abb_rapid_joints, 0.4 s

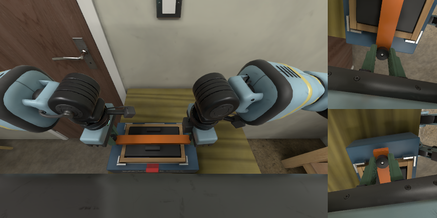R joints 109 33 -87 131 85 -93 3, 341 -98 125, 0 0 -100, -100 -9 0, 23. L joints 105 47 -82 137 -95 95 -3, 340 171 125, 0 0 -100, -100 4 0, 24. Torso joints 417. Base. Head 0 54. Camera 181 -1 514, 58 0 -81, 0 -100 0
T_ROB_R: MoveAbsJ [108.6,32.6,-86.5,131.3,85.3,-93.4,3.3], vmax, fine, tool0;
T_ROB_R: g_MoveTo 23.3;
T_ROB_L: MoveAbsJ [104.7,47.2,-82.1,136.9,-95.1,95.5,-3.3], vmax, fine, tool0;
T_ROB_L: g_MoveTo 23.7;
Set_torso [417.5];
Set_base [0.0,0.0,0.0];
Set_head [0.0,54.4];

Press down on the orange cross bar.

T_ROB_R: MoveAbsJ [107.0,32.4,-85.0,131.2,84.6,-95.0,54.2], vmax, fine, tool0;
T_ROB_R: g_MoveTo 0.5;
T_ROB_L: MoveAbsJ [105.9,47.8,-83.2,136.8,-94.8,94.5,-54.9], vmax, fine, tool0;
T_ROB_L: g_MoveTo 0.0;
Set_base [0.0,0.1,0.0];
